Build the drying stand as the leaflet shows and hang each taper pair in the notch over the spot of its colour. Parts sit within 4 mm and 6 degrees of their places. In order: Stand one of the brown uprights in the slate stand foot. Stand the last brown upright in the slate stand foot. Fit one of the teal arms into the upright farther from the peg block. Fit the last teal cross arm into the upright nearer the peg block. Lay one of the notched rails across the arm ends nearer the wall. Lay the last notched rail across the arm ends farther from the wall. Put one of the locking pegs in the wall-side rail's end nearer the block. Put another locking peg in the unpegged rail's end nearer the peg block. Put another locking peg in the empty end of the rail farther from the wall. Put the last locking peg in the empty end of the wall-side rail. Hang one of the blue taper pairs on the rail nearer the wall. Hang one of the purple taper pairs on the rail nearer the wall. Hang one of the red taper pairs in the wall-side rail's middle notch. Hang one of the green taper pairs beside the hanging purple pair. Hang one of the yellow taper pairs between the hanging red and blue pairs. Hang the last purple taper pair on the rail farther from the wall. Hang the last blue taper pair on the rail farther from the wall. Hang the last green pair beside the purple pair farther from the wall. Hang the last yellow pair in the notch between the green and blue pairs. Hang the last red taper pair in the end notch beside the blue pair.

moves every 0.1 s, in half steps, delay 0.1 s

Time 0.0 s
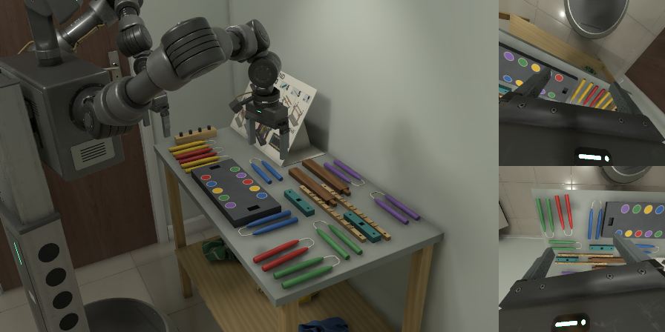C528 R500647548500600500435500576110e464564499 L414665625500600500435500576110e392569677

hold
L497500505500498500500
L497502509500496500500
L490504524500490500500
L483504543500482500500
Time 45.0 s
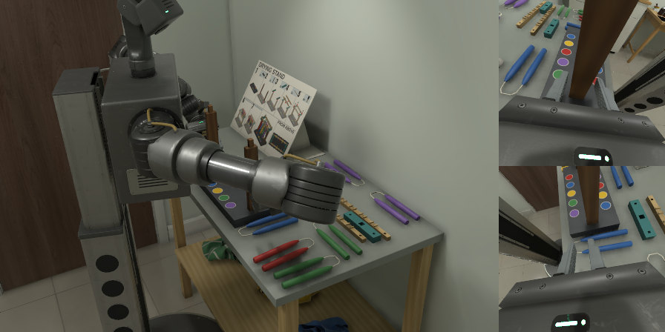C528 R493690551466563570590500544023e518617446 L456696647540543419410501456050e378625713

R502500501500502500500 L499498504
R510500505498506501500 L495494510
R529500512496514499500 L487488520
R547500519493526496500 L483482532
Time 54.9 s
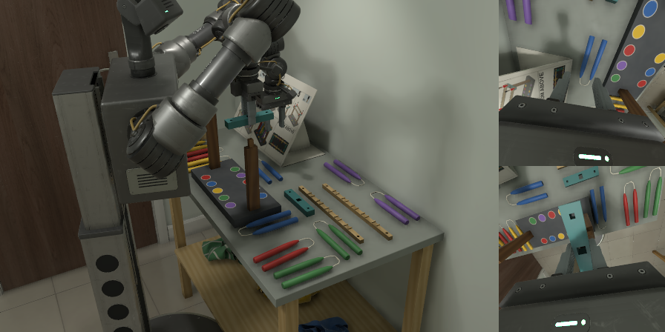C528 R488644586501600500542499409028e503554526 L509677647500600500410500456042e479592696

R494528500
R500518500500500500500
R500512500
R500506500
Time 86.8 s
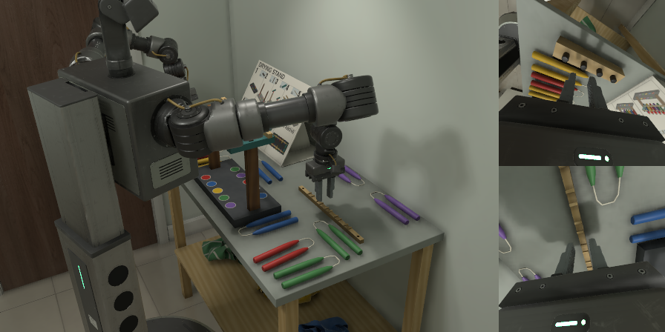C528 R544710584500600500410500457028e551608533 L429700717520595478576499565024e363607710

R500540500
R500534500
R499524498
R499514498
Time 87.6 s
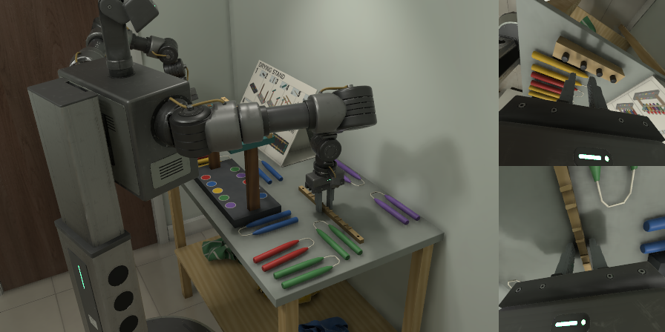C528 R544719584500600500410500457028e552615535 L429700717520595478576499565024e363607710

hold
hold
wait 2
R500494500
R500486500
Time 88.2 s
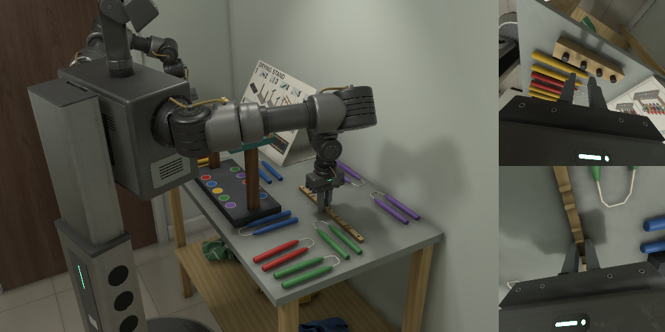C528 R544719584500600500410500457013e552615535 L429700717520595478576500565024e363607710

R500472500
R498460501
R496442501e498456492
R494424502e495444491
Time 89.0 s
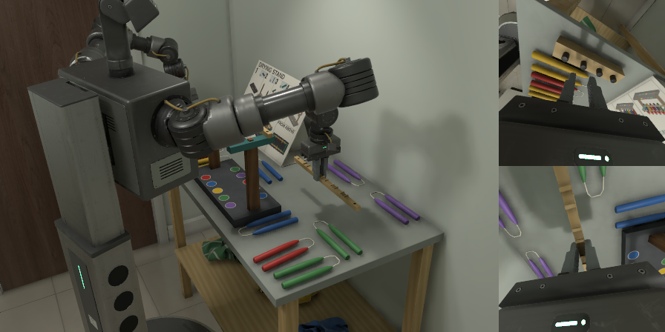C528 R539689587500600501410500457013e550597532 L429701717520595478576500565024e363607710

R428380532e464414527
R421384536e450400536
R413390536e444402537
R406394536e442418538
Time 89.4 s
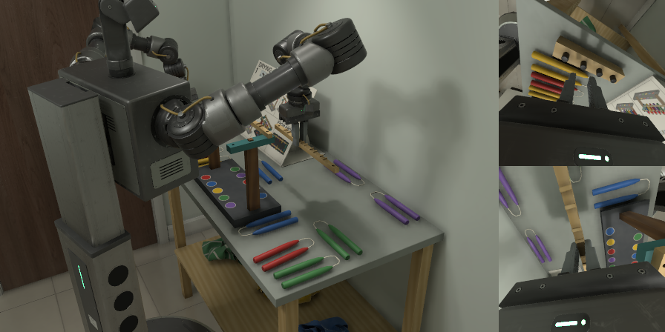C528 R523663594500600501410501457013e542577537 L429700717520595478576500565024e363607710

R403400537e441428539
R398404537
R389414535500498500500
R383424535
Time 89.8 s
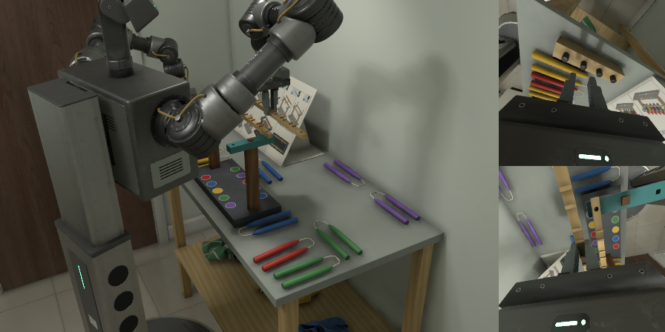C528 R502642602501600501410501457013e529560545 L429700717520595478576500565024e363607710

R372440534
R367458531e424462558
R373484528e429476563
R384508522e440494566
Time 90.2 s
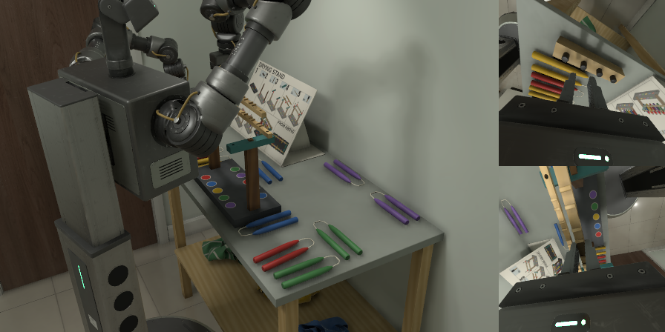C528 R474630610501600500410502456013e513550557 L429700717520595478576500565024e363607710

R411528516e458510561
R443538511e481524554
R472536504e499528538
R492530500
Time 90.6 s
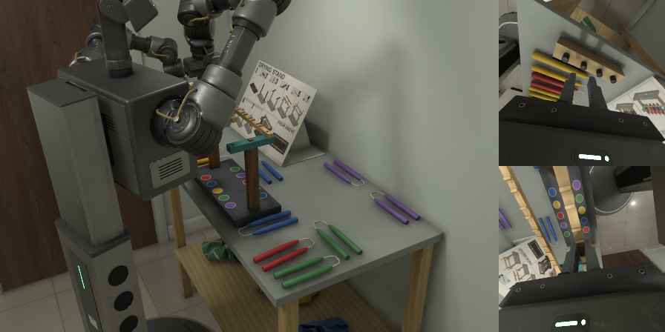C528 R457636613501600500410501456013e503551570 L428700717520595478576499565024e363607710

R500520500
R500512500
hold
hold
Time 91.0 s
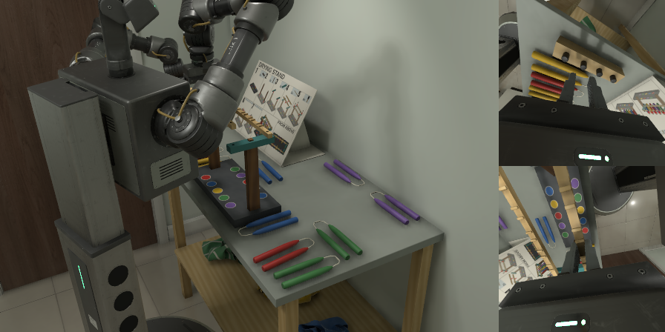C528 R457640613500600501410501456013e504554573 L429700717520595478576499565024e363607710

hold
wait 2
R499506498
R502516499498500501500
R502532501
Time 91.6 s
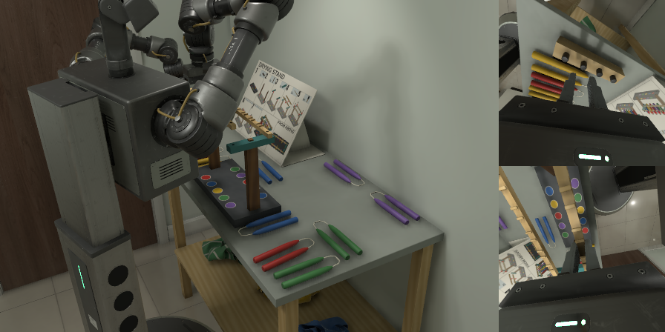C528 R457641613501600501410501456013e504555574 L429700717520595478576499565024e363607710

R502544501498500501500
R502544499
R500536500
R500526500
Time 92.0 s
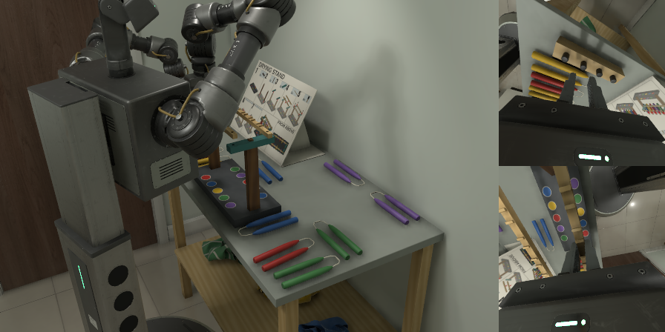C528 R458649613500600499410500456013e506560578 L429701717520595478576500565024e363607710

R499518498
R500510500
R500506500
hold
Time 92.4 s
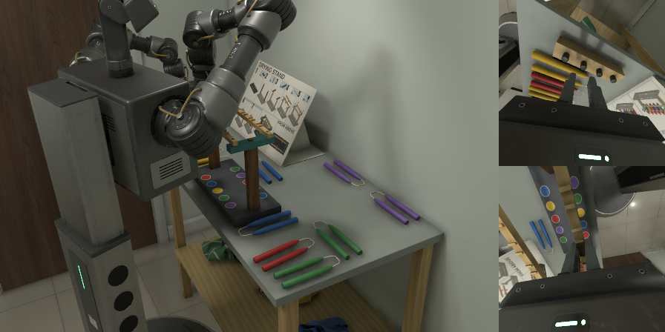C528 R458654613500600499410500456013e506563581 L429700717520595478576499565024e363607710

R499502498498500499500
hold
R500500500
R502500499500500500515
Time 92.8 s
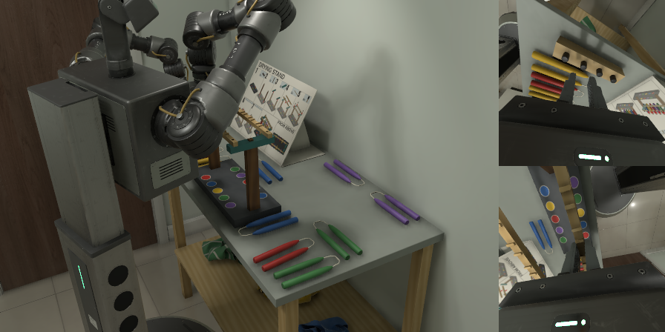C528 R457654613500600499410500456013e506563581 L429700717520595478576499565024e363607710

hold
hold
hold
hold
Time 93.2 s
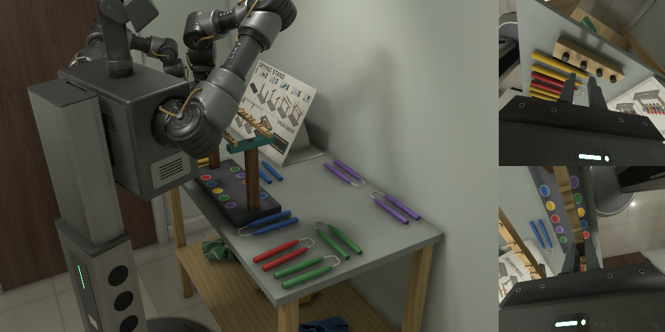C528 R458654613500600499410500456013e507563581 L429700717520595478576500565024e363607710

hold
hold
hold
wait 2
R500494500 L500504500500498500495
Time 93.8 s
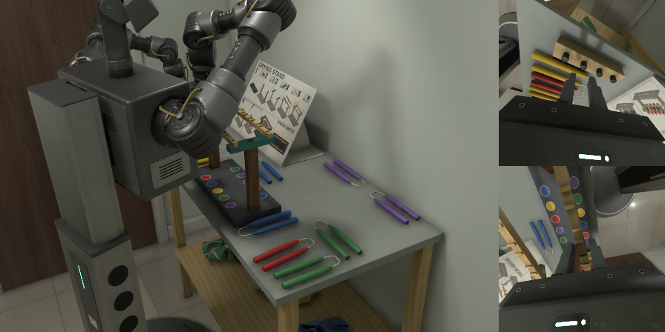C528 R458654613500600499410500456028e506563581 L429700717520595478576500565024e363607710

R500486500 L502510499
R500472500 L502518499
R500460500e492472479 L502524499501500502500
R510454499e495468470 L500526500
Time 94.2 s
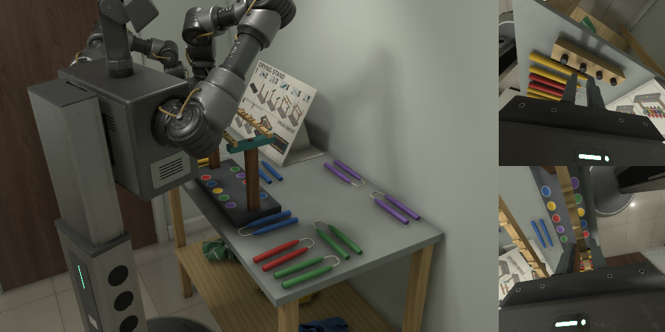C528 R458650613500600499410500456028e506561579 L429703717520595478575500566019e363609710

R527452500 L500526500
R563456502 L500522500
R599466504 L502518499
R626486508 L502514499
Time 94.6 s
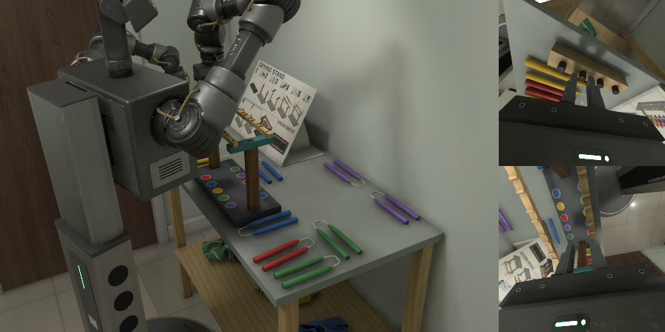C528 R467640614500600499410500456028e508555571 L429709717519596478575500566019e365612710

R641506512e551514455 L502508499500500500482
R643526516e549522467
R635542518499500498500e532518480
R623550520501500496500e522520491
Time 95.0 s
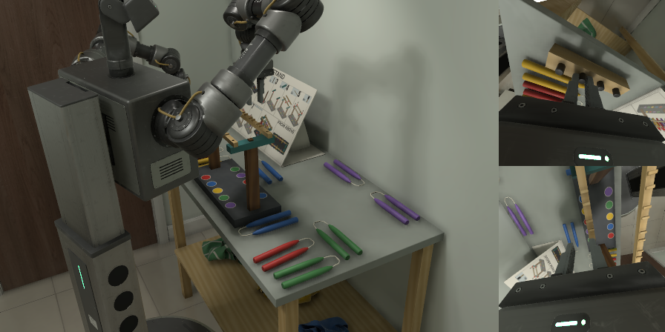C528 R497642616499600499410499456028e520558561 L429710717519596478575500566013e365613711

R604550519503500495500e523526499
R580546518503500495500
R563538515503500495500
R542526508503500495500e518526505
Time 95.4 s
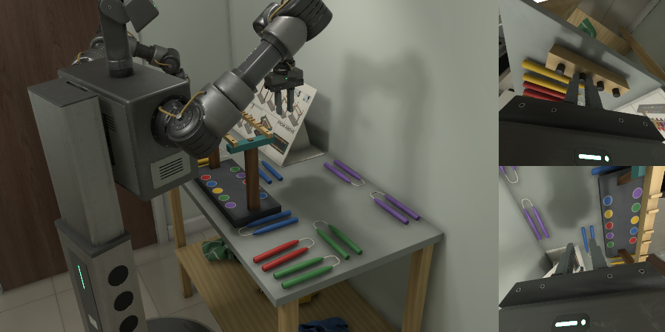C528 R518652619502600499410501456028e525564560 L429710717519596478575500566013e365613711

R523516506
R509508503501500498500
hold
hold
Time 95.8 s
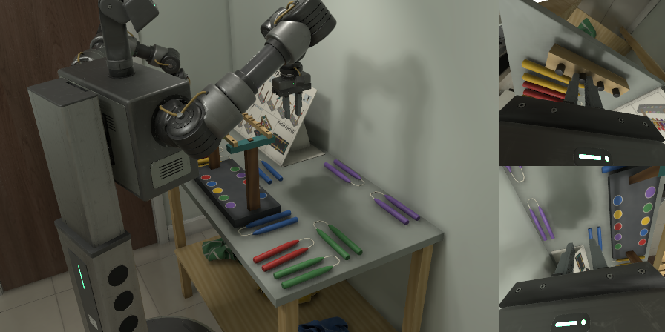C528 R523656620504600500410503456028e528568561 L429710717519596478575500566013e365613711

hold
hold
R506504500 L499494498
R515508502 L499486498
R533520505 L500472500
